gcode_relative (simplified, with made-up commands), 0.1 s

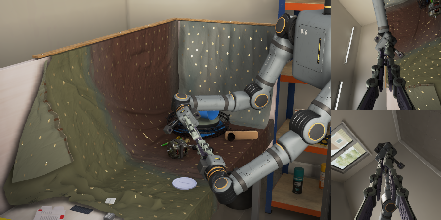R 519 -63 282, 7 97 -25, -60 -16 -79, 13. L 522 -8 269, -6 -97 24, 24 -25 -94, 6. Camera 1111 1415 906, -29 -90 -31, -95 31 -1

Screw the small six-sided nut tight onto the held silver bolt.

T1 G91 G1 X0.3 Y0.3 Z0.9 A-0.2 B-2.7 C0.5 S0.0
T2 G91 G1 X-0.2 Y0.0 Z0.7 A0.2 B2.1 C-0.5 S0.0
